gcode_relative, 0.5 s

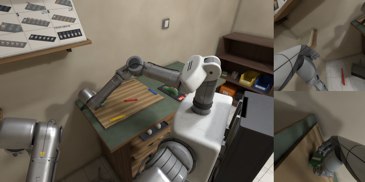R 742 -115 44, -23 -57 -79, 92 -38 1, 40, tips 14 22 134, 26 79 135, 7 77 136, -11 47 60. L 520 430 249, 0 0 -100, -100 0 0, 104, tips 9 10 133, 25 -112 135, 7 -113 135, -11 -113 131. Base. Camera -2 511 761, 46 -69 -56, -84 -54 -3

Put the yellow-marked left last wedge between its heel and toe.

T1 G91 G1 X0.0 Y0.0 Z0.0 A0.0 B0.0 C0.0 S62.2
T1 M100 (thumb) -1.8 -10.0 0.7
T1 M100 (index) -0.2 11.6 0.1
T1 M100 (middle) 0.0 12.5 0.1
T1 M100 (ring) 0.1 -3.1 10.1
